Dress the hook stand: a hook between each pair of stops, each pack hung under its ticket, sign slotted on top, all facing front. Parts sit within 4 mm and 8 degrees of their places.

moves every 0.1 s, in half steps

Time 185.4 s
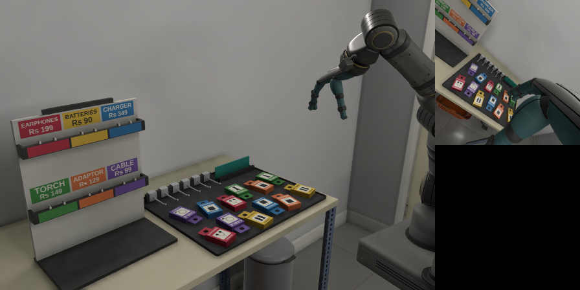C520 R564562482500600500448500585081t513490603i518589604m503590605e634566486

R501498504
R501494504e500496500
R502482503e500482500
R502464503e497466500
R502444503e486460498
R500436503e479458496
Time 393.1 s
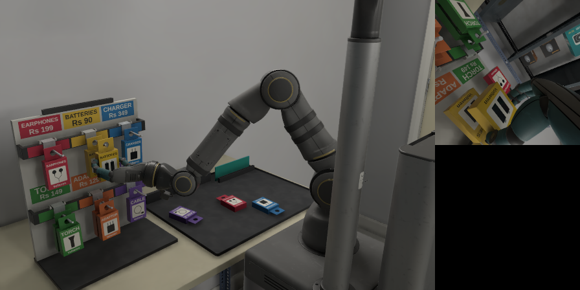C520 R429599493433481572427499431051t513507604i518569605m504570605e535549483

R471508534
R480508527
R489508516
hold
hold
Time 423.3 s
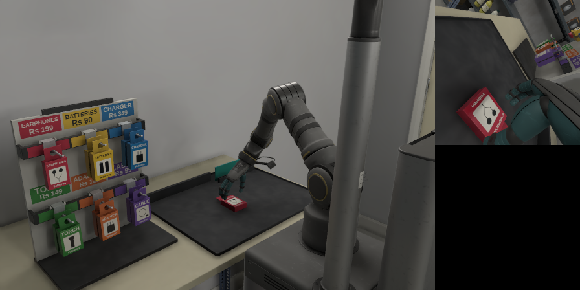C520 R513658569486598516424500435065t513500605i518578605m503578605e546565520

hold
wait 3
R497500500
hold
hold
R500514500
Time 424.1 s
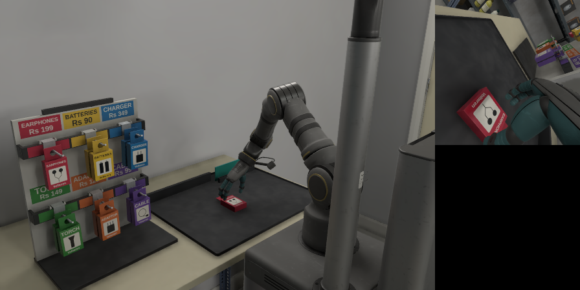C520 R512659569486598516424500435065t513500605i518578605m503578605e546565520

R500528500
R500542500
R500544500
R500532500
R500518500
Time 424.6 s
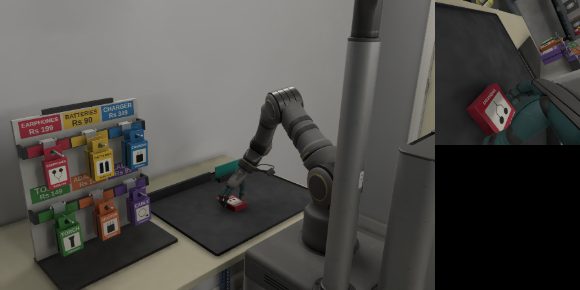C520 R512666569486598516424500435065t513500605i518578605m503578605e545568522

hold
hold
hold
Rt500503500i500497500m500497500
Rt500505500i500495500m500495500
Ri500495500
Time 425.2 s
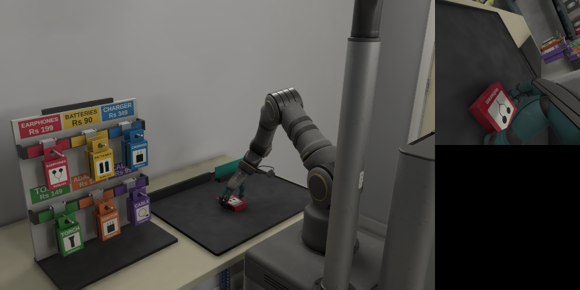C520 R512666569486598516424500435059t513503605i518575605m503574605e545569523

Rt500505500i500495500m500495500
Rt500505500i500495500m500495500
Ri500495500m500495500
Rt500502500i500499500m500499500
Rt500508500i500496500m500499499
Rt500514499i500493500m500497499
Rt500515499i499492500m500496499
R500494500t501515499i499490499m500494499
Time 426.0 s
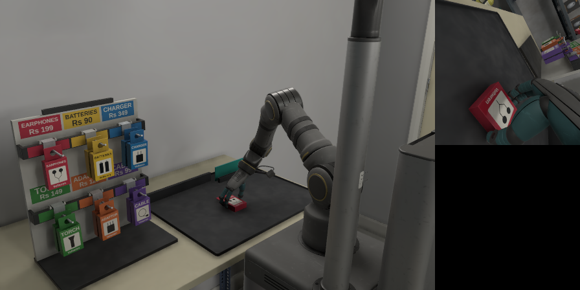C520 R512666569486598516424500435051t513507604i518571605m503571605e545569523

R499472498
R495446494503500500500i500490499
R481426474509500508500
R463422450514498519500
R442430423520496527500
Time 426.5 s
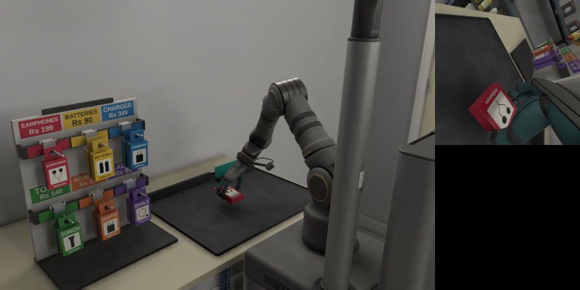C520 R508655564480596521424499435051t513507605i518570605m503571605e546561517

R430440407524494532500
R425448397527494532500
R422452393528494534500
R419452393527494532500
R419454393527494532500
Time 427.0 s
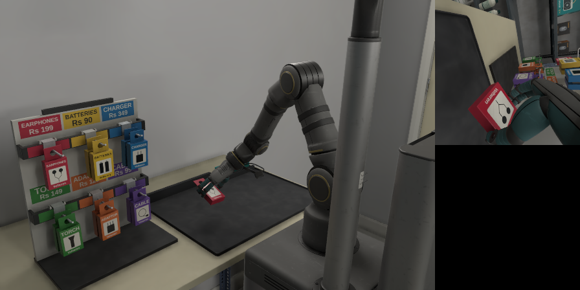C520 R492644543458583537428494431051t513507605i518570605m503571605e551547501

R419454393527494530500
R421454395527494530500
R420454397527494530500
R419454399527494530500
R417454400527494530500
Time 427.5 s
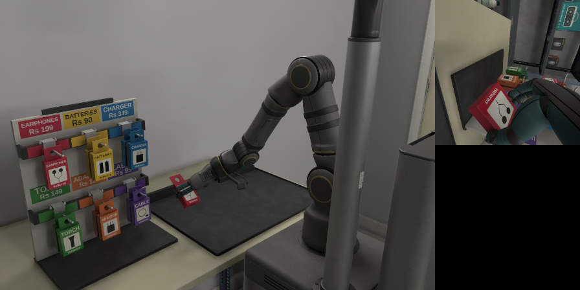C520 R474634522441563550432494427051t513507605i518570605m503571605e554542489

R417452400528494527500
R414450402528494527500
R411448405529494528500
R409450409527496530500
R407450413527498530500
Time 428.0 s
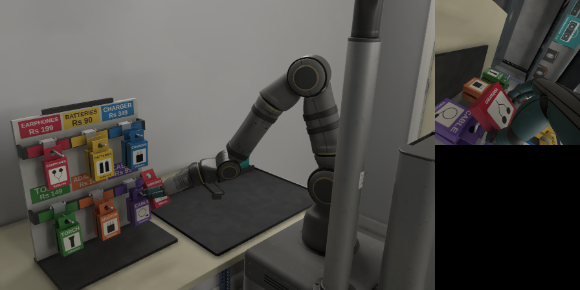C520 R455623502429540558436496423051t513507605i518570605m503571605e552541482

R405446417527502530500
R405446417530504530500
R403444415530504530500
R405446414530506530500
R407444413530508530500
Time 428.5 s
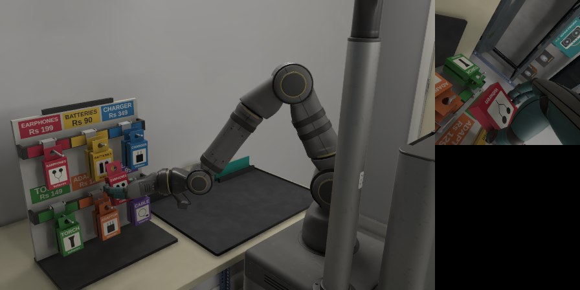C520 R435611484425511565435498424051t513507605i518570605m503571605e541544479

R408444411532510529500
R408444414533514530500
R408446421532514529500
R412460456525512524500
R422474493516508515500
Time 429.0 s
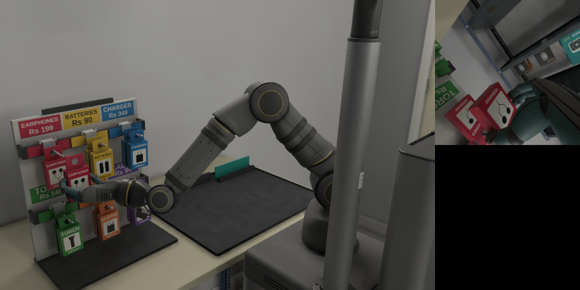C520 R416600468431483571428500430051t513507605i518570605m503571605e526554473

R448488517509504508500
R473494518
Rt499515499m501495500
hold
hold
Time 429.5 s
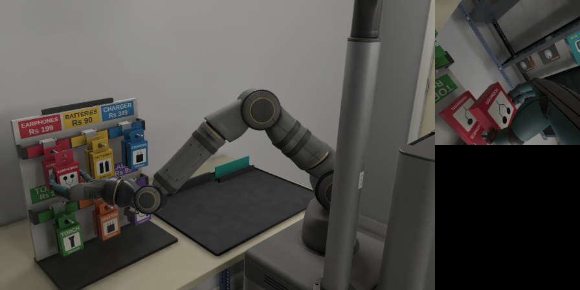C520 R411599471433479571427500431051t512507605i518570605m504571605e522558473

hold
hold
hold
R502498503t502515499
hold
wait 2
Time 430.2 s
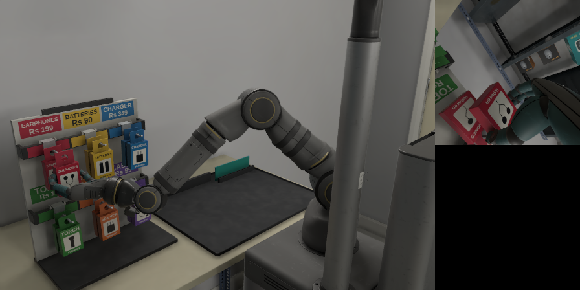C520 R411599471433479571427500431051t513507605i518570605m504571605e522558473

R498500511
R493500520500500503500
R483502530
R474504535
R470506537
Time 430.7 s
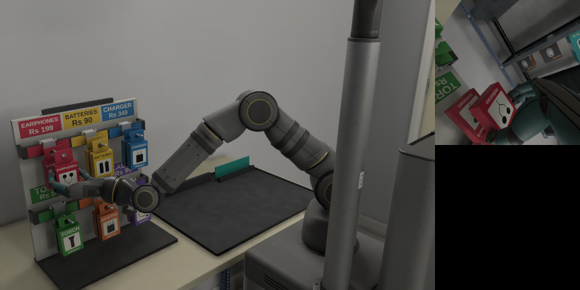C520 R409599474433479571427500431051t513507605i518570605m504571605e521559474

R470508537
R479508526
R489508516
R498504504
R501502502
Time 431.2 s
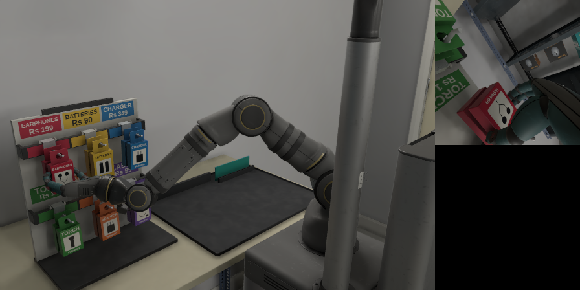C520 R405601479433479571427500431051t513507605i518570605m504571605e518562475

hold
R501500502
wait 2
Rt501507500i500495500m500497500
Rt501500500i500499500m500499500
Rt500499500i500501500m500501500
Rt500499500i500502500m500502500
Rt500499500i500503500m500503500
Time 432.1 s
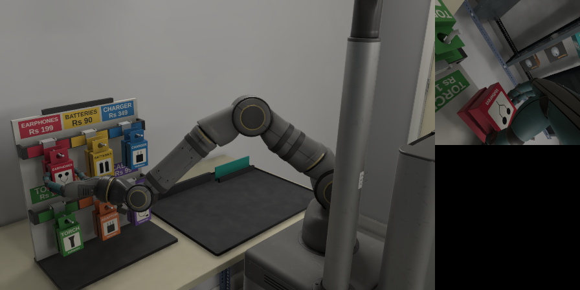C520 R405601479433479571427500431055t512505605i518572605m504572606e518562475

Rt500498500i500503500m500503500
Rt500495500i500506500m500505500
Rt500496500
hold
hold
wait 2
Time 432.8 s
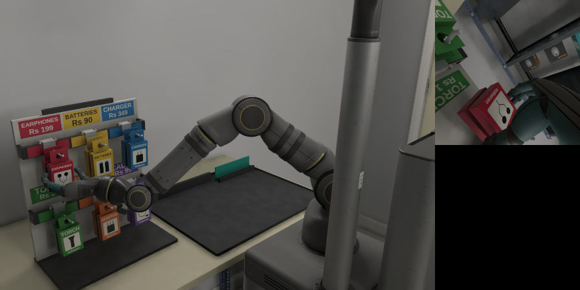C520 R405601479433479571427500431065t512500605i518578605m504578606e518562475

R516498485
R531498472
R545496456
R545494456
R532496469
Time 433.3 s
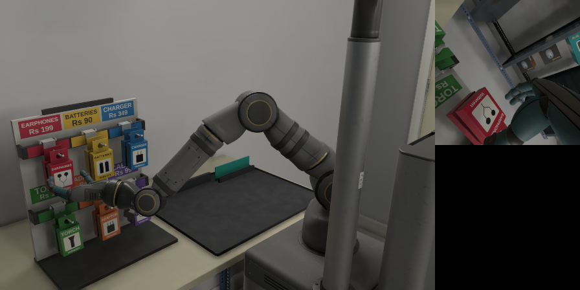C520 R411601472433479571428500431065t512500605i518578605m504578606e521559473

hold
hold
hold
hold
R530528523494500495500t500505500i500494500m500495500
R559556545484502489500t500511500i500489500m500489500
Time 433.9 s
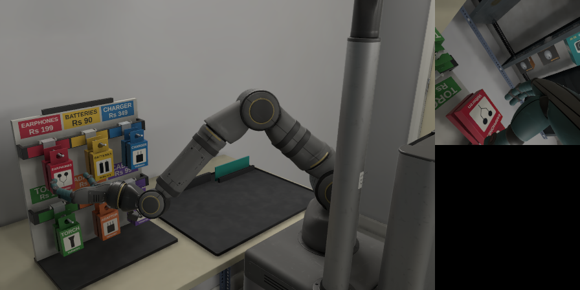C520 R414603472433481571427500431061t512502605i518575605m504575606e522558473

R585580563479502486500t500511500i500488500m500488500
R592584569477502482500t500511500i500488500m500488500
R595584569477502482500t500510500i500489500m500489500
R593582570478504481500t500510500i500495500m500494500e521486534
R595580573477504482500t500503500i500495500m500495500
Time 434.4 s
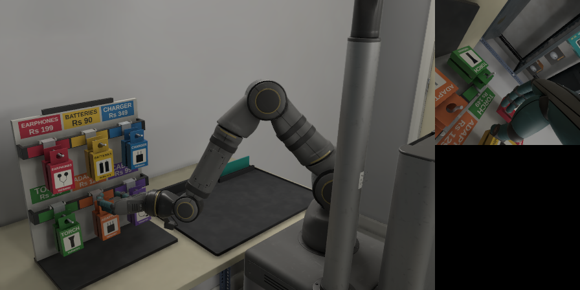C520 R433621486433500574426498433029t512518605i518560605m504559606e527554478

R594580575477506482500t500504500
R595576579477506482500t501503499i500496499m500497499
R593572583478508481500t501512497i499492498m500496498
R590566590480508483500t500501500i499500500m499500500
R590562593478510484500i500502501
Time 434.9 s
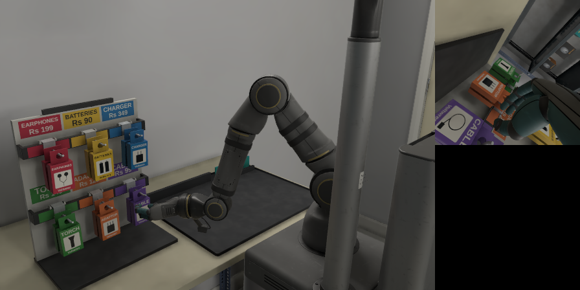C520 R452637503437520575423497436018t513524604i517555605m503556605e530552486

R589556598478510484500m500502501
R587552602478512484500
R583544607478514484500
R580538613478516484500
R575532619478520484500
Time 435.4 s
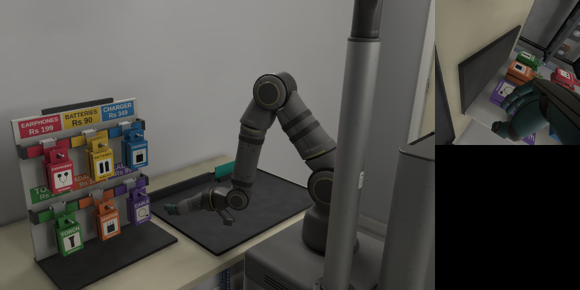C520 R470647524447539576417496444024t512521605i518557606m504557605e535552494

R569526625476522485500
R560518630476526485500
R554510635478530487500
R548504637479534488500
R544498637480536490500
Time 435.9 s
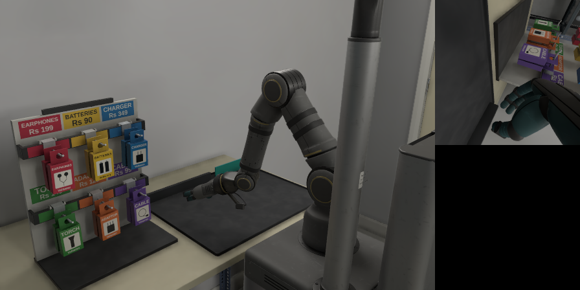C520 R482651551467555577407497462024t512521605i518557606m504557605e541552502

R540492640480538490500
R538486640480540493500
R535482639482544493500
R534480638484546495500
R532478636485546494500
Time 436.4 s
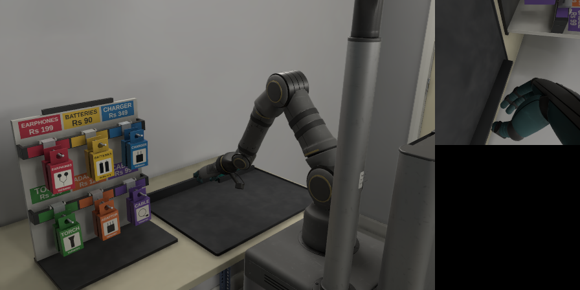C520 R490649580493567574400499492024t512521605i518557606m504557605e544554507

R533478633486548495500
R533478628488548494500
R533478620489550496500
R535478614492550496500
R536480611493550498500
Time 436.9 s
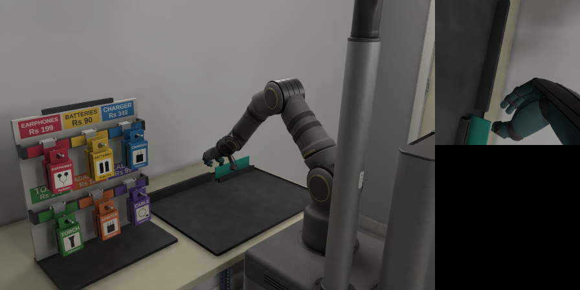C520 R499645606520573566404503527024t512521605i518557606m504557605e543560514

R538482604497550500500
R543484600500550500500
R544486592503550500500
R545490586504550499500
R546496578507548500500
